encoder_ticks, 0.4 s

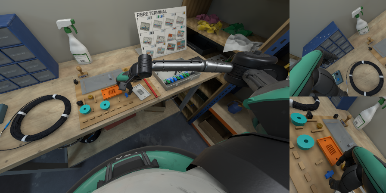R joints 73 47 -85 120 50 -57 41, 434 -29 956, 0 3 -100, 78 63 2, 24, tips 15 20 124, 15 74 126, 7 44 74, -10 41 66, -21 39 60. L joints 94 86 -42 117 89 -105 37, 361 378 1301, 0 -1 -100, -99 -16 0, 96, tips 15 12 123, 21 -106 124, 4 -106 125, -13 -107 122, -28 -104 102. Torso joints 319. Base. Head -18 52. Camera 94 -23 1364, 54 -19 -82, -30 -95 2
2873,2583,1086,3409,2617,1401,2515,24,15,20,124,15,74,126,7,44,74,-10,41,66,-21,39,60,3123,3028,1572,3376,3061,852,2465,96,15,12,123,21,-106,124,4,-106,125,-13,-107,122,-28,-104,102,319,0,0,2048,1848,2639

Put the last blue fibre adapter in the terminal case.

2855,2541,1093,3436,2496,1253,2750,24,15,20,125,15,73,125,7,44,74,-10,41,65,-21,39,60,3124,3028,1572,3375,3060,851,2464,96,15,12,123,21,-106,124,4,-106,125,-13,-107,122,-28,-104,102,318,0,0,2048,1848,2639
